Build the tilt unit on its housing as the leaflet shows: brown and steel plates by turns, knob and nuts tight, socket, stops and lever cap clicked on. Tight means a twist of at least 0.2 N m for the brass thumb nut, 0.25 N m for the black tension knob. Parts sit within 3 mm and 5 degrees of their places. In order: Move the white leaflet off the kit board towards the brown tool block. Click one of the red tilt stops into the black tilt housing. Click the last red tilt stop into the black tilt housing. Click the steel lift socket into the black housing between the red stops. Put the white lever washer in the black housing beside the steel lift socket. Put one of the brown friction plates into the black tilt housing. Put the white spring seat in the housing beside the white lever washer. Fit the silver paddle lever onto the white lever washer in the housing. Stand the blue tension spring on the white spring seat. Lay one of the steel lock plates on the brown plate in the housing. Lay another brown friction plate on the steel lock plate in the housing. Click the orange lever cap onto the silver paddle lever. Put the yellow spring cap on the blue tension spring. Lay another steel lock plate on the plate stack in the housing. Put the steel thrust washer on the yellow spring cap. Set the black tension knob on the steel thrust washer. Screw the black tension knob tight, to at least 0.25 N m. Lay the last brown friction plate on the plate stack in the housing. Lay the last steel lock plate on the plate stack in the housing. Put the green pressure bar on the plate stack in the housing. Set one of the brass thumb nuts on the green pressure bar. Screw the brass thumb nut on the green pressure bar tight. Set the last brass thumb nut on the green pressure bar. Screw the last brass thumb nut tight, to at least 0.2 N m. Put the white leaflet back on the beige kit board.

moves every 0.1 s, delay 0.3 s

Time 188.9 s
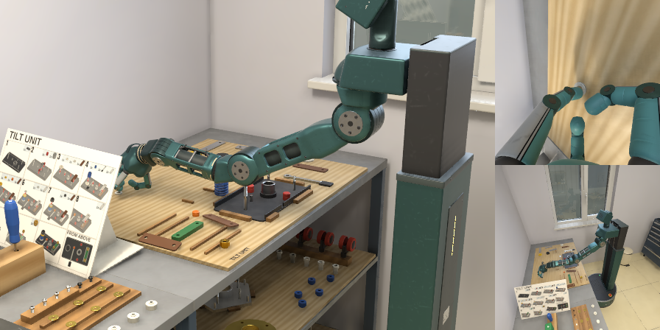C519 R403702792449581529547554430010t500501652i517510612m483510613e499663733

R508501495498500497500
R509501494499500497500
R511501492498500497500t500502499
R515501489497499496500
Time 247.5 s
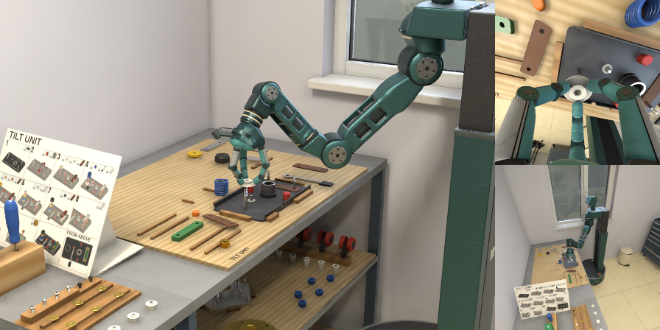C519 R498681758499600499573501568032t500478652i522513653m478513653e561667777

hold
hold
hold
R501509500
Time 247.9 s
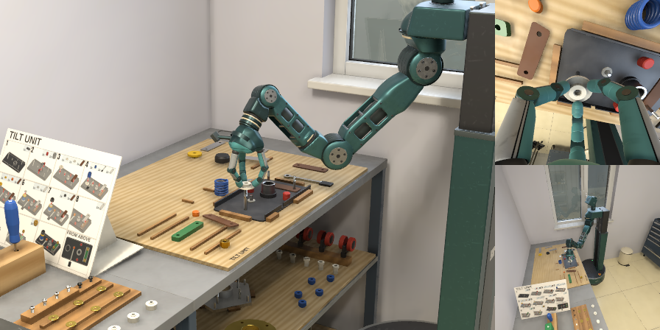C519 R497684758499600499573501568032t500478652i522513653m478513653e561668778

R501517500
R501522500
R500522500
R500521500
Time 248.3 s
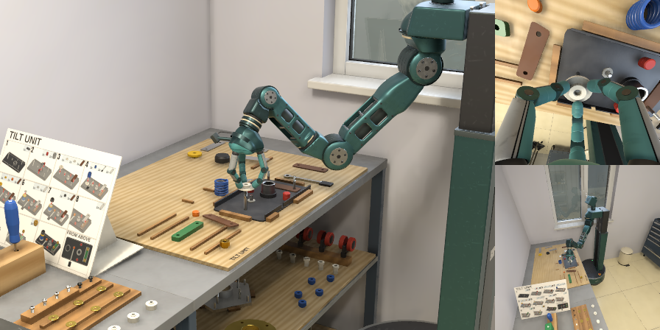C519 R497687758499600499573502568032t500478652i522513653m478513653e563670778

R501520500
R501519500
R500516500
R501509500
